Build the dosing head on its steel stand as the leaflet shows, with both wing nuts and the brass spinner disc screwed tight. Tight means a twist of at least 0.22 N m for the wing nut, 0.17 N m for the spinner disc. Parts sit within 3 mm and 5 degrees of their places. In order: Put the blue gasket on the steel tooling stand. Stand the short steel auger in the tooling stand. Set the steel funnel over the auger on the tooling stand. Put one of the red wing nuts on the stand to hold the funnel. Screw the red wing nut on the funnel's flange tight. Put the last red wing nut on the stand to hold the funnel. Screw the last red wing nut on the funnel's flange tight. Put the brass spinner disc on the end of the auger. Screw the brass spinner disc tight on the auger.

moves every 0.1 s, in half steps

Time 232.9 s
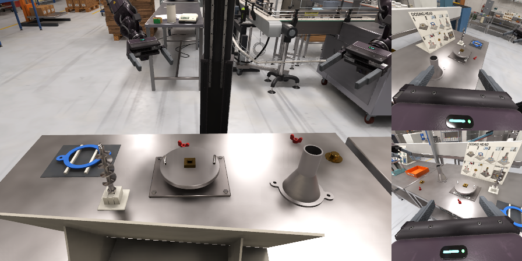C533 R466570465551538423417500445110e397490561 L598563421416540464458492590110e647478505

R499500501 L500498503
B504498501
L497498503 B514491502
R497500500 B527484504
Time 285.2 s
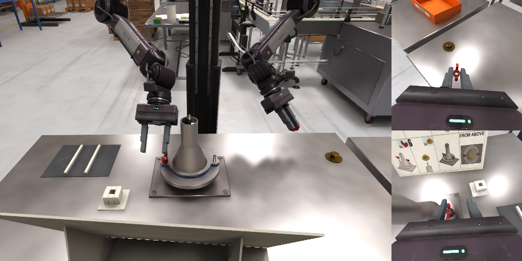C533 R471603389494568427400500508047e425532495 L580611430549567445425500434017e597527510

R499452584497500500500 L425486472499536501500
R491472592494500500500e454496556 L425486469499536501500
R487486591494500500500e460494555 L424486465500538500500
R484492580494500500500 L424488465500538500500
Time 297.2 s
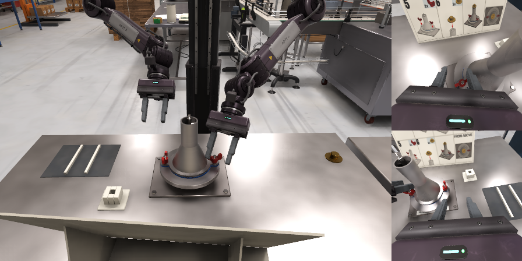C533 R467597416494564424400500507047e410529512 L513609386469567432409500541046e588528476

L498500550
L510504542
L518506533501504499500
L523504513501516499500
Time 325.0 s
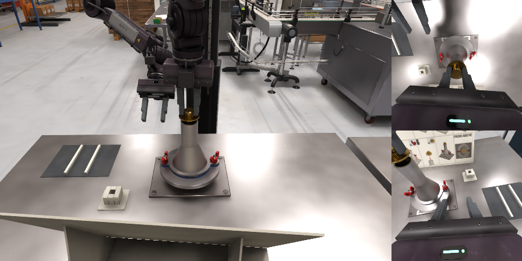C533 R467597416494564423400500507047e410529512 L495577392500600501597500477025e555485428

L500498503500608500500
L500498503500606500500
L500498503499606501500e493472493
L500498503499608501500
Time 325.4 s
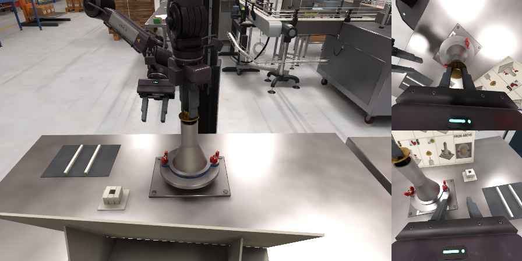C533 R467597416494564424400500507047e410529512 L495577392500600500549500413025e554480426

L500498503500606500500
L500498503500606500500
L500498503500606500500
L502498504500606500500e486470498
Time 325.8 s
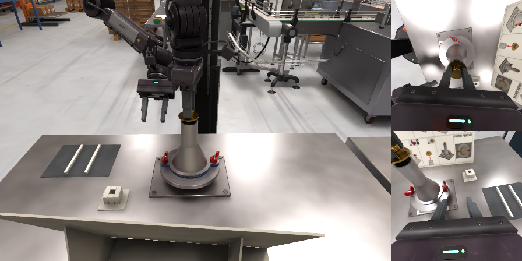C533 R467597416494564424400500507047e410529512 L495577392500600500469500405025e552474425

L502498504500606500500
L501498501500606500500
L501498501500608500500
L503498503500608500500
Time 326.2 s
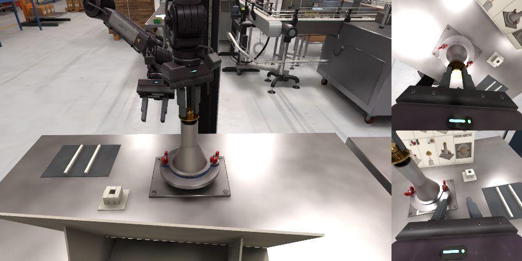C533 R467597416494564424400500507047e410529512 L495577392500600500409500458025e549468425

L503498503500606500500
L503498503500606500500e492494500
L500498503500606500500e496508499
L501498501500606500500e496504502
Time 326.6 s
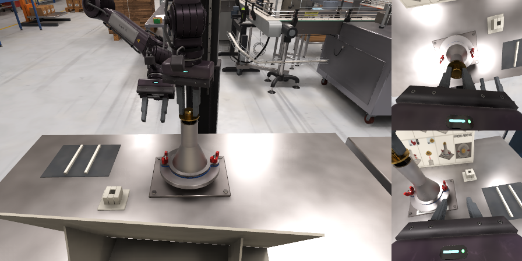C533 R467597416494564424400500507047e410529512 L495577392501600500407501538025e548465425

L501498501501606501500e494502500
L502498504501606501500e496502499
L502498504500606500500e496502502
L502498504500606500500e499506501
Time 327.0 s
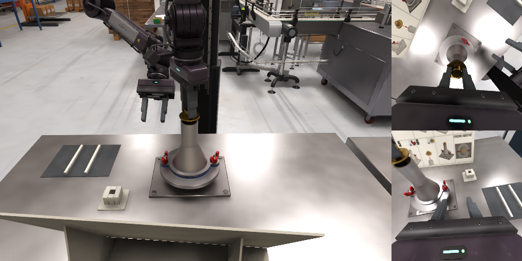C533 R467597416494564424400500507047e410529512 L495577392501600500465500594025e547465425

L501498501501608501500e497506500
L501498501501608501500e496502502
L502498504500606500500e493500499
L502498504500598500500
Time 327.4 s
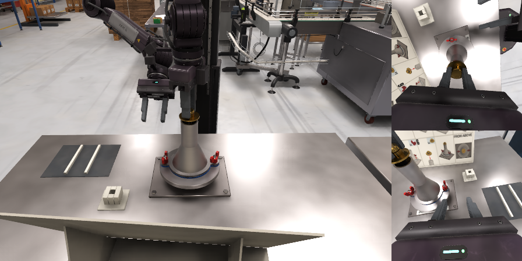C533 R467597416495564424400500507047e410529512 L495577392500600500544500590025e547465425

L503498503500562500500
hold
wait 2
L503498503500500500515
L503498503500500500508
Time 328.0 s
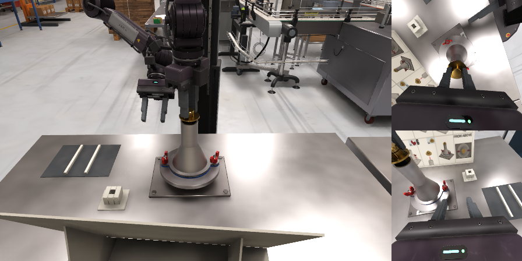C533 R467597416494564424400500507047e410529512 L495577392500600500559500581025e546463425

hold
hold
hold
hold
